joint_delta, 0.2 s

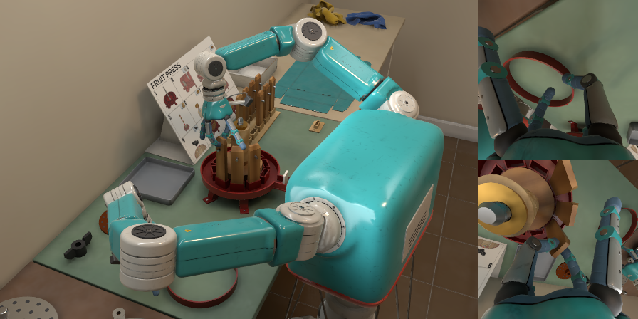R joints 125 27 -96 72 138 -84 -19, 434 19 984, -20 8 -98, 14 99 5, 5, tips 0 -7 121, 83 0 119, 0 11 122, -76 0 122. L joints 95 87 -99 112 -61 77 68, 369 352 833, -29 -18 -94, 79 52 -34, 20, tips 0 17 123, 96 0 108, 0 -16 123, -93 0 111. Torso joints 316. Base. Camera -257 950 1760, 45 -67 -59, -83 -56 0

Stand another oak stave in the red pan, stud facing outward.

R498499500501499502500495t500525479i502500499m500462462r500500500 L500500500500500500499499t500500500i500500500m500500500r496500497 B500500500
